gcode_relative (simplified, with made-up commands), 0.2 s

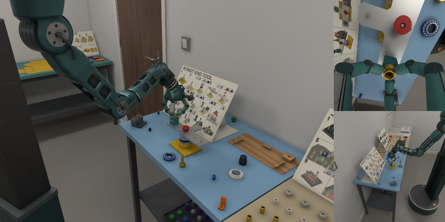R 580 -101 976, 0 1 -100, -77 63 1, 25, tips 0 -21 135, 17 10 135, -18 10 135. Base. Camera -353 -639 1529, 76 47 -44, 52 -85 -2

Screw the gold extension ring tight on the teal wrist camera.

G91 G1 X0.7 Y0.3 Z0.1 A0.0 B-0.2 C-23.0 S9.1
M100 (thumb) 0.0 1.7 -0.7
M100 (index) -1.1 -0.6 -0.4
M100 (middle) 1.4 -1.0 -0.8
